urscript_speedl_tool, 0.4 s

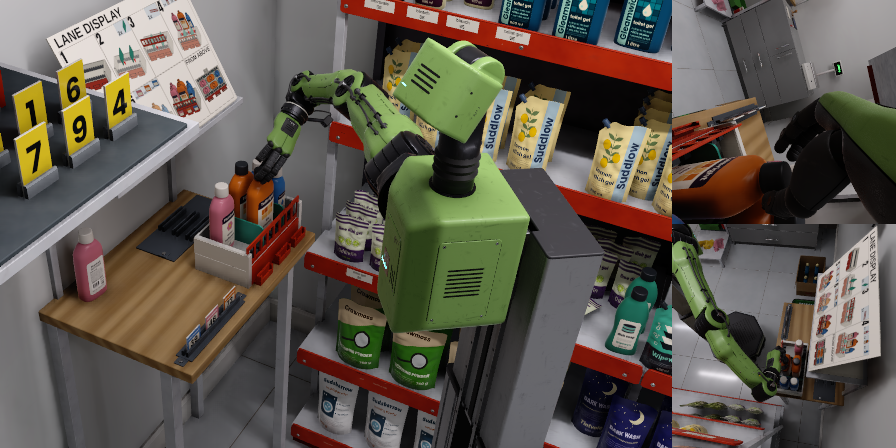R -100 1035 1646, -57 82 -12, 1 -14 -99, 42, tips 15 18 125, 24 75 126, 7 74 125, -10 41 65. Base. Camera 2125, 4 58 81, 100 -7 0

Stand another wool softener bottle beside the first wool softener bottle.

speedl(in_tool([-0.031, 0.006, -0.066, -0.10, 0.03, -0.02]), a=5)
rq_move(144)
set_thumb([0.000, 0.000, 0.000])
set_index([0.000, 0.000, 0.000])
set_middle([0.000, 0.000, 0.000])
set_ring([0.000, -0.002, 0.003])
set_base([0.000, 0.000, 0.000])
